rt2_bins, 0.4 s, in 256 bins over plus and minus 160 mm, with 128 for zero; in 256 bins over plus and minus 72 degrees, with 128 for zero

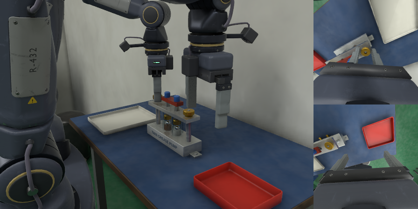R 401 -195 162, 0 0 -100, 0 -100 0, 110. L 398 77 119, 0 0 -100, 34 94 0, 36. Base. Camera 130 -674 367, 31 89 -33, 94 -34 -3

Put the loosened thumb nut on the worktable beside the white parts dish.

0 128 128 128 128 128 128 0 128 128 128 128 128 128 218 128 128 128
